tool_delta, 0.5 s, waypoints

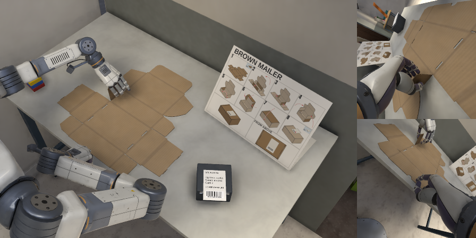R -349 1175 706, 0 100 0, 48 0 88, 0, tips 32 78 94, 28 109 121, 6 40 64, -10 38 59, -22 38 54. L -264 1171 1071, 20 97 17, -65 0 76, 26, tips 15 -26 124, 21 -67 126, 4 -67 125, -13 -67 122, -28 -100 105. Base. Camera 1219, 0 79 62, 100 0 0

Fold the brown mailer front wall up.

Rt501500500m500500500r500500500l500500501 L490496451499502500500t500500500i500500500m500500500r500500500l500515504
